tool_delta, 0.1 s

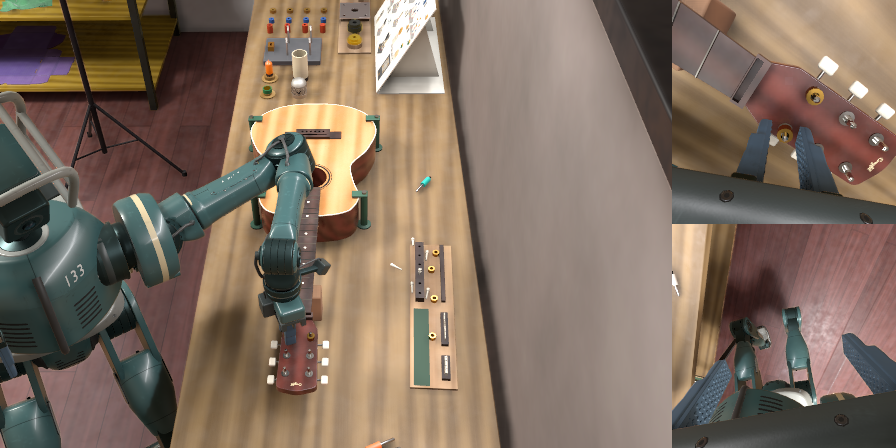R -567 1000 709, 0 100 0, -88 0 -48, 110. L -119 1225 980, 0 100 0, 36 0 -93, 25. Base. Camera 2132, -1 69 72, 100 2 0

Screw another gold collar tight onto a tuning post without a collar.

R500500500 L500500500500500510483 B500500500
